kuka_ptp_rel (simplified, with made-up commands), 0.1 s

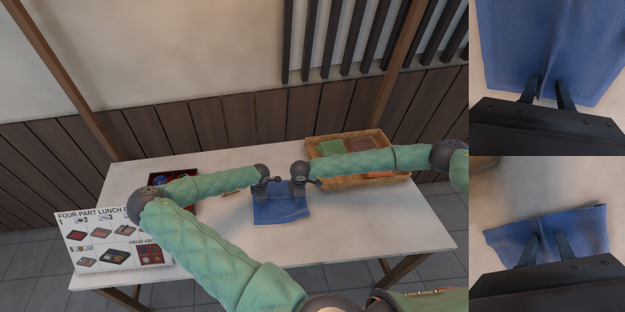R joints 71 15 -101 91 -110 75 -7, 698 125 816, 0 0 -100, -100 5 0, 36. L joints 81 51 -114 103 75 -62 -35, 705 296 815, 0 0 -100, -100 4 0, 35. Torso joints 798. Base. Camera 46 353 1878, 67 4 -74, -6 -99 -10

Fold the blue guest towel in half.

R: PTP_REL {A1 -0.05, A2 -0.01, A3 -0.03, A4 -0.05, A5 -0.05, A6 -0.05, A7 -0.01}
R: GRIP(35.8)
L: GRIP(35.1)
